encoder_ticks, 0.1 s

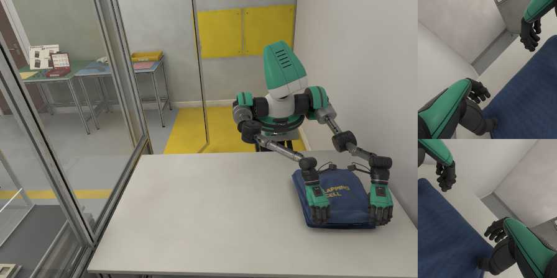R joints 109 2 -97 43 73 -55 40, 755 19 71, 5 0 -100, 99 15 5, 47, tips 15 16 124, 21 78 126, 4 77 125, -12 78 121, -28 80 109. L joints 79 12 -14 51 27 -74 -14, 773 219 68, 5 0 -100, -95 29 -5, 46, tips 15 -16 124, 21 -77 125, 4 -78 125, -12 -78 122, -28 -80 109. Torso joints 146. Base. Camera 1546 -369 977, -85 -3 -53, 1 100 -8
3285,2074,941,2541,2881,1419,2504,47,15,16,124,21,78,126,4,77,125,-12,78,121,-28,80,109,2950,2179,1894,2624,2361,1205,1893,46,15,-16,124,21,-77,125,4,-78,125,-12,-78,122,-28,-80,109,146,0,0,2048

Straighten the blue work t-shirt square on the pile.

3271,2071,973,2530,2858,1408,2492,47,14,15,124,21,78,126,4,78,125,-12,78,121,-28,80,109,2950,2178,1896,2619,2359,1205,1890,46,16,-16,124,21,-77,125,4,-78,125,-13,-77,121,-28,-80,109,150,0,0,2048
